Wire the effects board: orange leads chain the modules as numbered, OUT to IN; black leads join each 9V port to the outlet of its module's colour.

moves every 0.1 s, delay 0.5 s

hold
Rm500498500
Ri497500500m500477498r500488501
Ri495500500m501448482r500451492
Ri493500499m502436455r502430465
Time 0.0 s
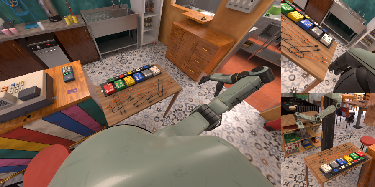C555 R628635358500600500451500587115t519487648i527625649m505626650r484626645e577603292 E471555

Rm502454450r503441438
Rm502480465r504473445
hold
Rm500498492r500500491
Ri500501500m500500494
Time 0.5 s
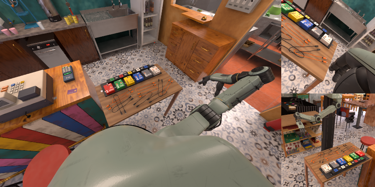C555 R628635358500600500451500587099t519487648i523624649m506585640r483592643e577603292 E471555

R497501504500499499500t500503501i500497500
R492504510500498497500t500507501i500494500
R484509520500496493500t500510501i500491500
R475514530500494489500t500511500i500490500
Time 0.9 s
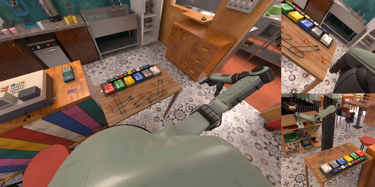C555 R628635358500600500451500587081t520487647i520621650m508552595r487549581e577603292 E471555

R469517538501493487500t500510500i500490500
R467518540501493486500t500510500i500490498
R467518540501493486500t500510500i500490492
R467519541502492486500t500510495i501490486
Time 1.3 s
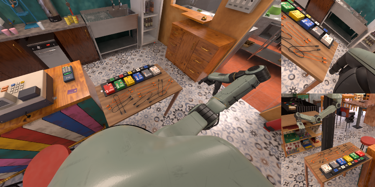C555 R626636362504600500449502586073t520492649i520615650m508553590r487549580e576604293 E471555

R467519541503493486500t501511488i502490483
R467519541504494487500t501510484i502491488
R468519540505494487500t501507487i501491495
R468519540505494487500t501507491i501491499
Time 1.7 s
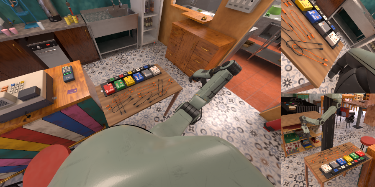C555 R613644378523597502442512581053t520505649i520602649m508553590r487549580e564614300 E471555

R468518538505494487500t501508495i501490500
R470518537505495488500t501510498i501495500
R476515530505496490500t501508499i501495500
R483510520504497493500t500506500
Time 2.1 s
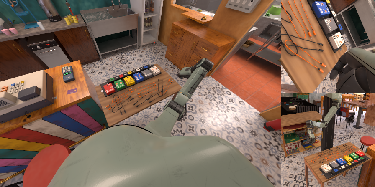C555 R599652396542590510437521575032t521520635i522588631m508553590r487549580e550621307 E471555

R491506511503498497500t500505500i500499500
Rt500503498i501493497m500500498r500500498
Rt500498500i500499500m500500499r500499500
Rt499500500m500500501r500500501
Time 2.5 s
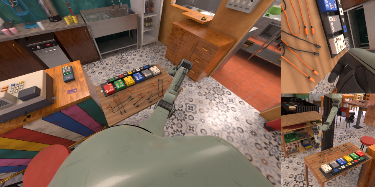C555 R586660414557580520436528571017t522530629i523578631m508553590r487549580e537626312 E471555

Rt500502500i500499500m500500501r500500501
Rt501512495i501490495m500500497r500501497 E509500
Rt502519491i503483490r500500496 E531501
Rt502520491i503484491m500500496 E562501
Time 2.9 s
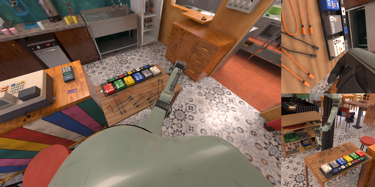C555 R583662418560577523436528571008t522536628i524573629m508553589r487549579e533628312 E471555

Ri502491496m500500496r500500497 E594502
Rm500500496r500500497 E621503
Rt502510495m500500496r500500497 E639503
Ri500493496m500500496r500500497 E644503
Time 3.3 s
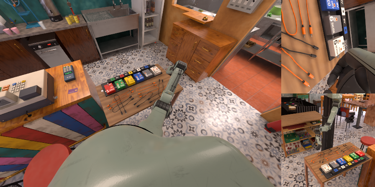C555 R587662416560577522437528572000t523541626i525568627m508553587r487549578e535628312 E472555

Rt501509494m500500496r500501497 E638503
Rt501508494i499494496m500500497r500501497 E619503
Rm500501497r500501497 E591502
Ri500494496r500501497 E555501
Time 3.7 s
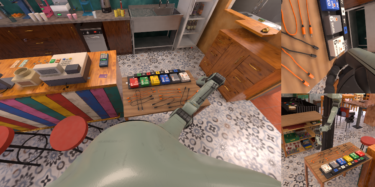C556 R654661367564577496471528592000t524549624i528563625m508553582r487549574e564627293 E496556

Rt502508494i502495496m500501498
Rr500502499
Rt501507495
hold
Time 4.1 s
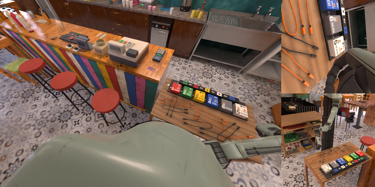C556 R703661263551577462526528592000t523549624i527563625m508553578r487550570e587627250 E530556

Rt501506495i499496497
hold
Ri499496498
Rt498486506i497513507m500499510r500498509
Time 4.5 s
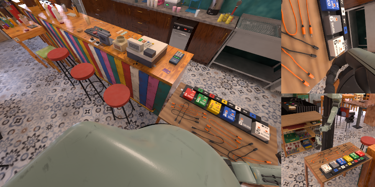C557 R705661236546577455539528588000t524550623i529564624m508554576r487551568e588627238 E537557

Rt498484506i497516507
Rr500499508
R500500501i498505501m500500506r500499505
R500500502t500499500i499500500 B500500499
Rt500501500r500499502
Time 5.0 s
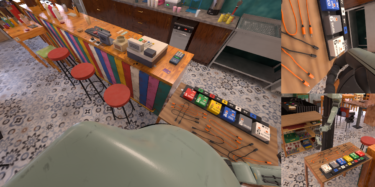C557 R705661235546577455539528588000t523549623i528564624m508554576r487552568e588627238 E538557

Rt501502500i500498500 B500500498
R500499502 B500500497
R500499503 B500500496
R499500503500499500500 B500500495
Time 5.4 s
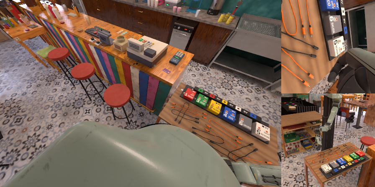C556 R705661235546577455539528588013t521534628i524579630m508553588r487549579e588627238 E538557

R499500505t500501500 B500500494
R500500506500499500500 B500500494
R500500508t500501500i499499500 B500500494
R499500509500499500500 B500500493
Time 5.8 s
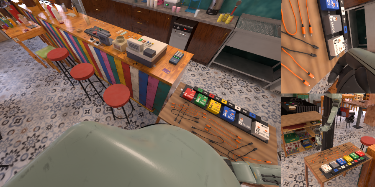C556 R705661236546577455539528588010t522536628i524577630m508553589r487549580e588627239 E538557

R499500509 B500500493
R499500509500498500500 B500500492
R499500511 B500500491
R499500511500498500500 B500500490
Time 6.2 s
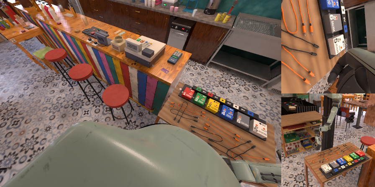C556 R705661238546577456538528588009t522537628i524577630m508553589r487549580e588627240 E538557

R499500512 B500500490
R498500514500498500500 B500500490
R498500515500498500500 B500500489
R498500514500498500500 B500500488
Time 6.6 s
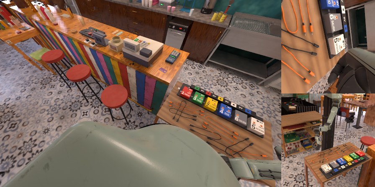C557 R705661243547577457536528589008t522537628i523576630m508553589r487549580e588628241 E538557

R498500515500498500500 B500500488
R498500516500498500500 B500500487
R498499517500497500500 B500500487
R497499518500497500500 B500500486
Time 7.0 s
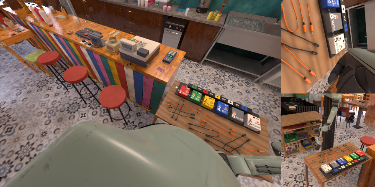C557 R704661249548577458533528590008t522537628i523576630m508553589r487549580e588628244 E538557

R497500519500497500500 B500500485
R497500519500497500500 B500500485
R497500521500497500500 B500500485
R496500521500497500500 B500500484
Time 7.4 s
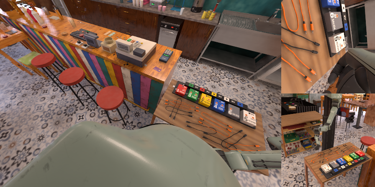C557 R703661255550577459530529591008t522537628i523576630m508553589r487549580e587629247 E538557

R495499521500497500500 B500500483
R495499522500497500500 B500500483
R495500523500497500500 B500500482
R494500524501497500500 B500500482
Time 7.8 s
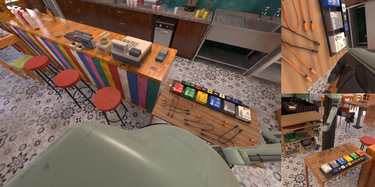C556 R702661264552577462526529592008t522537628i523576630m508553589r487549580e587629250 E538557

R493500524501496500500 B500500482
R493500525500496500500 B500500481
R493500525500496500500 B500500480
R492500525500496500500 B500500480
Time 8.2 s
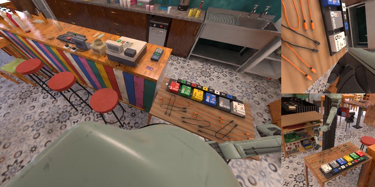C556 R700661274553576464522529593008t522537628i523576630m508553589r487549580e586630254 E538557

R491500526500496500500 B500500480
R491500528500496500500 B500500480
R490500528500496500500 B500500479
R490500527500496500500 B500500478
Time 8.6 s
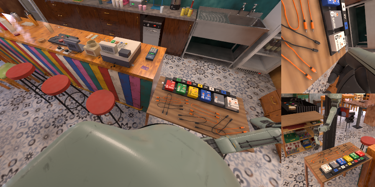C557 R697661285555577467517528594008t522537628i523576630m508553589r487549580e584630258 E538557

R490500527500496500500 B500500478
R488500528500496500500 B500500478
R487500528500495500500 B500500478
R487500529501495500500 B500500478
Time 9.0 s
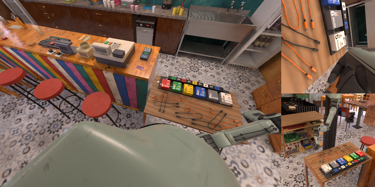C557 R693661297557576470511529595008t522537628i523576630m508553589r487549580e582631263 E538557

R487500529501496500500 B500500477
R486500529500496500500 B500500477
R485500529500495501500 B500500477
R484500528500495501500 B500500476
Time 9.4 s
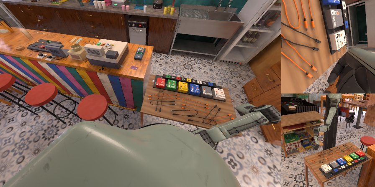C556 R688661309559576474505529596008t522537628i523576630m508553589r487549580e580632268 E538557

R484499528500495500500 B500500476
R483500529500495500500 B500500476
R482500529500495500500 B500500476
R482500529500495500500 B500500476
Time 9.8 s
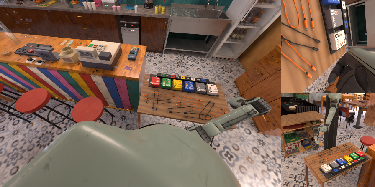C556 R682661322561576478498529596008t522537628i523576630m508553589r487549580e577632273 E538557

R481500529501495500500 B500500475
R481500528501495500500 B500500475
R480500528500495500500 B500500475
R479500528500495500500 B500500475
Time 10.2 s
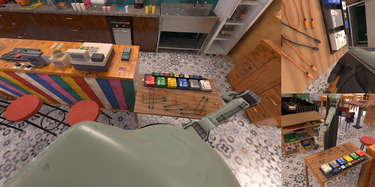C556 R675661335562577483491529595008t522537628i523576630m508553589r487549580e575632278 E538557

R478500528500495500500 B500500475
R477500528500495500500 B500500475
R477499528500495500500 B500500475
R477500527500495500500 B500500475
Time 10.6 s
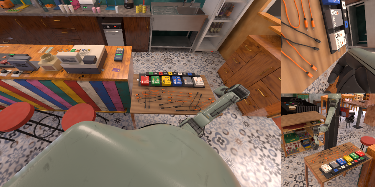C557 R666661348563577488484528594008t522537628i523576630m508553589r487549580e571633283 E538557

R476500526501495501500 B500500475
R475500526501495501500 B500500475
R475500525500495500500 B500500475
R475500525500495500500 B500500475
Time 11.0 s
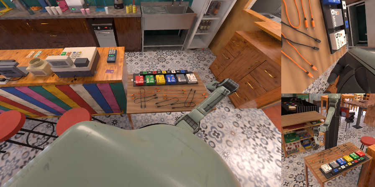C557 R656661361564576492477529593008t522537628i523576630m508553589r487549580e567633288 E538557

R474500524500495500500 B500500475
R474499524500495500500 B500500475
R473500523500495500500 B500500475
R473500523500495500500 B500500475
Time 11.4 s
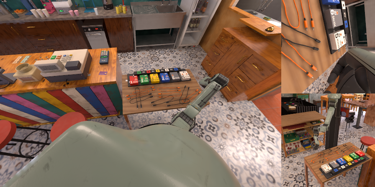C557 R645661373564577498470528591008t522537628i523576630m508553589r487549580e563634292 E538557

R472500522500495500500 B500500476
R472500521500495500500 B500500476
R472500521500494501500 B500500476
R472500520501495501500 B500500476
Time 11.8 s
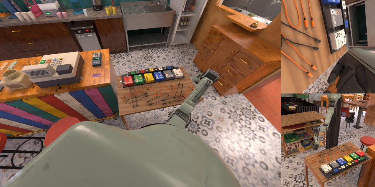C557 R634661384564576502463529588008t522537628i523576630m508553589r487549580e558634297 E538557

R472500519501495500500 B500500476
R472500518500495500500 B500500476
R471499518500495500500 B500500476
R471500518500495500500 B500500477
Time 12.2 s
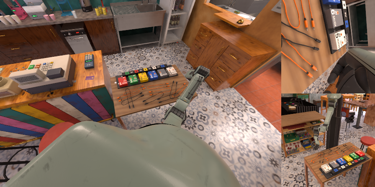C557 R621661393564576507456529585008t522537628i523576630m508553589r487549580e553634301 E538557

R471500517500495500500 B500500477
R471500516500495500500 B500500477
R471500515500495501500 B500500478
R471500515500496501500 B500500479
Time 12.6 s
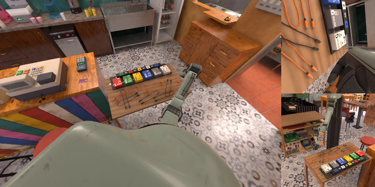C557 R609661402563576512450529582008t522537628i523576630m508553589r487549580e548634304 E538557

R471500514500496500500 B500500479
R472500513500495500500 B500500478
R473500512500495500500 B500500479
R473499512501496500500 B500500479
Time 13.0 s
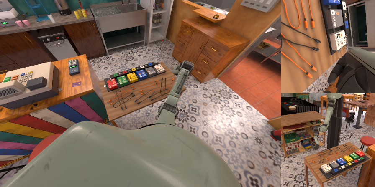C557 R595661410562576517444529577008t522537628i523576630m508553589r487549580e543634307 E538557

R473500511501496500500 B500500480
R472500510500496501500 B500500480
R472500510500496501500 B500500481
R473500510500496500500 B500500481
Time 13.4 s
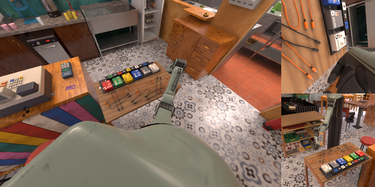C557 R583661416561577521439529573008t522537628i523576630m508553589r487549580e538633309 E538557

R474500509500496500500 B500500481
R475499508500496500500 B500500482
R475500507500496500500 B500500483
R475500507500496500500 B500500483
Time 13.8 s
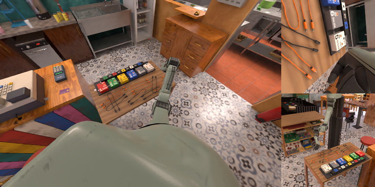C557 R570661421559577525434528570008t522537628i523576630m508553589r487549580e534633311 E538557

R476500506500496500500 B500500483
R477500506500497500500 B500500484
R477500505500497501500 B500500484
R478500505500496501500 B500500485
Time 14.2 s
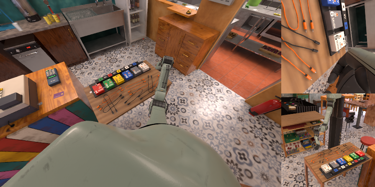C557 R558661425558576528430529566008t522537628i523576630m508553589r487549580e529633313 E538557

R478500505500496500500 B500500485
R479500504500497500500 B500500486
R479500504500497500500 B500500487
R480500504500497500500 B500500487
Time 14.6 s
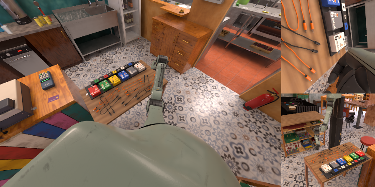C557 R548661428556576531427529562008t522537628i523576630m508553589r487549580e525632314 E538557

R482500503500497500500 B500500488
R482499503 B500500488
R482499503500498500500 B500500489
R484500502500497500500 B500500489
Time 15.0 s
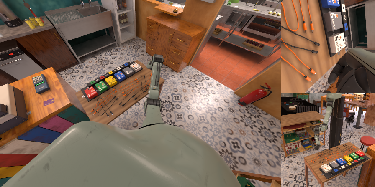C557 R538661430554577534424528558008t522537628i523576630m508553589r487549580e521632315 E538557

R485500502 B500500490
R485500502500498500500 B500500491
R485499501500497500500 B500500492
R486500501 B500500492
